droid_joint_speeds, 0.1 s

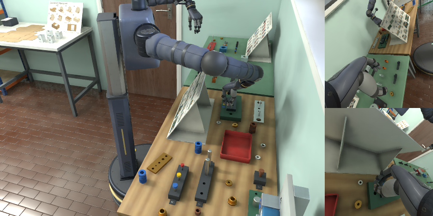R joints 92 53 -118 89 132 -69 -106, 450 -257 929, 0 1 -100, -57 82 1, 5, tips 15 38 125, 24 56 125, 6 59 127, -10 42 59, -21 41 54. L joints 103 90 -98 103 123 -75 -60, 418 399 1094, 0 0 -100, -33 94 0, 57, tips 15 -11 124, 24 -82 125, 6 -83 126, -10 -40 66, -21 -40 59. Torso joints 760. Base. Camera -5 -1329 1672, 9 82 -56, 99 -13 -4

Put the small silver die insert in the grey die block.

[-0.16, -0.58, 0.13, -0.45, -0.04, -0.35, -0.38, 1.00, 0.000, 0.000, 0.000, 0.000, 0.000, 0.000, 0.000, 0.000, 0.000, 0.000, 0.000, 0.000, 0.000, 0.000, 0.000, 0.00, 0.00, 0.00, 0.00, 0.00, 0.00, 0.00, 0.41, 0.000, 0.000, 0.000, 0.000, 0.000, 0.000, 0.000, 0.000, 0.000, 0.000, 0.000, 0.000, 0.000, 0.000, 0.000, 0.000, 0.000, 0.000, 0.00]
